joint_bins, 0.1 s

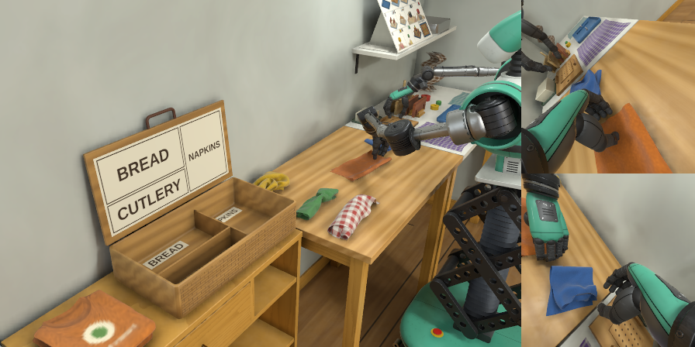R joints 60 74 -63 102 80 -47 0, 530 -318 919, 2 1 -100, 90 43 2, 30, tips 15 24 124, 21 69 126, 4 69 125, -12 70 122, -27 72 109. L joints 67 4 -74 56 87 -64 -57, 501 -110 815, 1 5 -100, 14 99 5, 36, tips 15 -21 124, 21 -71 125, 4 -72 125, -13 -74 122, -28 -75 109. Torso joints 271. Base. Camera -218 1688 1712, 53 -71 -46, -80 -59 0

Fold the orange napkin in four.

128 128 128 128 128 128 128 80 128 128 128 128 128 128 128 128 128 128 128 128 128 128 128 128 128 128 128 128 128 128 83 128 126 128 128 130 128 128 130 128 128 130 128 128 130 128 128 128 128 128
